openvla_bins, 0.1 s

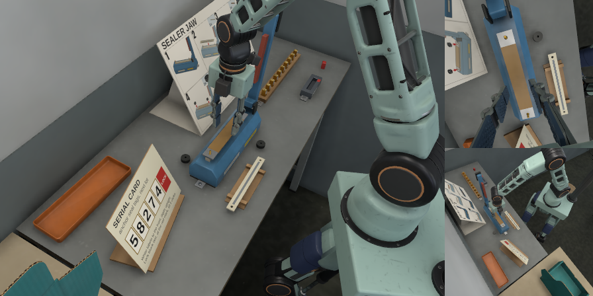R 10 -66 1046, -7 68 73, 87 40 -28, 44. Base. Camera 841, 8 -69 -72

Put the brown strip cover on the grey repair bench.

128 132 132 128 128 128 81 128 128 128
